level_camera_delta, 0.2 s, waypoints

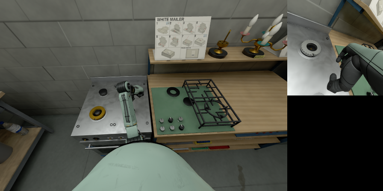R -59 675 545, 1 100 0, 62 0 78, 30, tips 22 23 129, 21 92 134, 8 53 89, -13 48 80. Base. Head -1 50. Camera 1641, 0 77 64, 100 0 0

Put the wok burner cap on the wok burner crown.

R550500520501503499497t501503499i501496501m500500498r500500498 B500500499
